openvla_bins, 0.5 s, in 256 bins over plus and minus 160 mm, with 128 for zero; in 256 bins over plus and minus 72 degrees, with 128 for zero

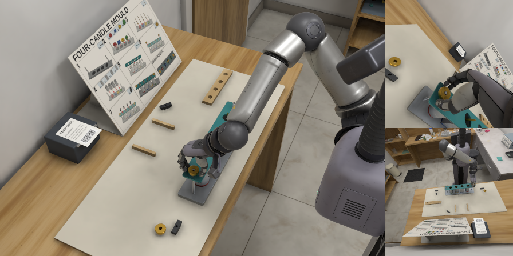R 3 110 1193, 0 69 72, -86 -37 35, 32, tips 13 17 105, 20 62 105, 4 62 106, -8 36 47. Base. Camera 1063, 0 -69 -72

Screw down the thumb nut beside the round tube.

129 127 128 128 67 65 105 128 128 128 128 128 128 129 127 127 128 127 134 128 128 128
